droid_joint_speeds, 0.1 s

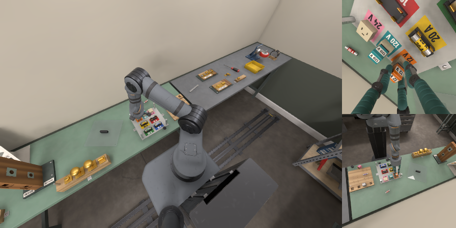R joints 42 -69 63 107 -141 20 68, 614 51 51, 44 0 -90, -90 1 -44, 32. Torso joints 868. Base. Camera -4 128 883, 47 -32 -82, -56 -83 0

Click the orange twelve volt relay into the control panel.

[0.01, -0.01, 0.09, -0.08, -0.02, 0.00, 0.02, 1.00, -0.001, 0.000, 0.000, 0.00]
